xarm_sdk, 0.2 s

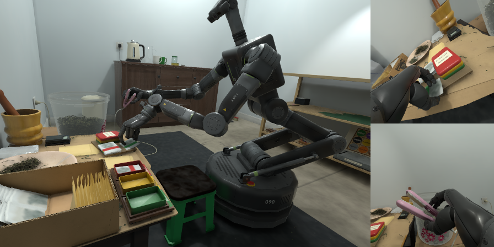R 751 -178 162, 47 74 -47, 78 -11 61, 36, tips 15 20 124, 24 72 125, 6 70 125, -10 41 61, -22 40 56. L 690 160 26, 14 10 -98, -80 -57 -17, 31, tips 15 -24 124, 24 -70 125, 6 -69 125, -10 -40 66, -22 -39 60. Base. Camera 538 1031 379, -11 -95 -28, -99 9 8
right.set_servo_cartesian([751.2, -178.3, 161.7, 127.8, -39.4, 121.5])
right.set_gripper_position(314)
right.move_thumb(15.4, 20.3, 124.4)
right.move_index(23.7, 71.7, 125.5)
right.move_middle(5.9, 70.0, 125.4)
right.move_ring(-10.1, 41.4, 60.8)
right.move_little(-21.6, 40.3, 55.6)
left.set_servo_cartesian([689.9, 159.9, 25.6, -170.0, 0.1, -54.5])
left.set_gripper_position(272)
left.move_thumb(15.3, -23.7, 124.4)
left.move_index(24.2, -69.6, 125.0)
left.move_middle(5.8, -69.2, 125.0)
left.move_ring(-10.2, -40.4, 66.0)
left.move_little(-21.8, -38.7, 59.9)
base.move(0.0, 0.0, 0.0)

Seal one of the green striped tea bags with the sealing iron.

right.set_servo_cartesian([751.3, -178.1, 162.0, 127.8, -39.4, 121.5])
right.set_gripper_position(186)
right.move_thumb(15.3, 24.5, 123.9)
right.move_index(23.7, 70.7, 125.2)
right.move_middle(5.8, 68.1, 124.9)
right.move_ring(-10.1, 41.0, 61.3)
right.move_little(-21.3, 40.3, 55.7)
left.set_servo_cartesian([692.6, 162.3, 29.7, -177.2, 0.2, -54.5])
left.set_gripper_position(208)
left.move_thumb(15.3, -27.7, 124.4)
left.move_index(24.2, -65.6, 125.0)
left.move_middle(6.8, -65.2, 125.0)
left.move_ring(-10.3, -40.6, 65.6)
left.move_little(-21.5, -38.6, 59.9)
